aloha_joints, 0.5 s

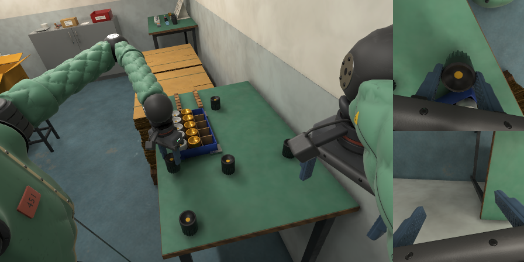R joints 112 67 -93 115 -75 102 -130, 654 -380 318, 0 0 -100, 0 100 0, 110. L joints 97 44 -100 137 89 -83 122, 510 91 90, 0 0 -100, -49 87 0, 49. Torso joints 576. Base. Camera 395 -490 638, 29 74 -61, 89 -44 -12
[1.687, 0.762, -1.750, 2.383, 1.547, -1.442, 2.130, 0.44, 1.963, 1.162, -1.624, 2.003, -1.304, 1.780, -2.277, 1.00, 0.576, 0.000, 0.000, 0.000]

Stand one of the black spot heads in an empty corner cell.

[1.756, 0.908, -1.716, 2.286, 1.649, -1.496, 1.882, 0.35, 1.962, 1.162, -1.625, 2.002, -1.305, 1.779, -2.278, 1.00, 0.576, 0.000, 0.000, 0.000]
